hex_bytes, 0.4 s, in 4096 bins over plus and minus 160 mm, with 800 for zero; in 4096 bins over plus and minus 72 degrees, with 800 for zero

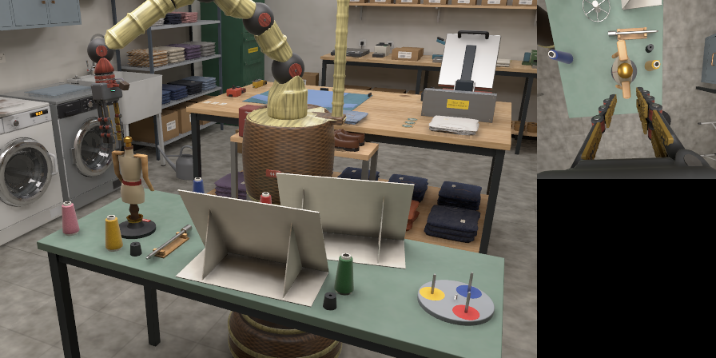R -516 465 1650, 8 99 -8, -43 -4 -90, 40. Base. Camera 805, 0 35 94, 100 -1 0

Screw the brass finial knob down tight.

7E180187980F7F27F3B18800800800
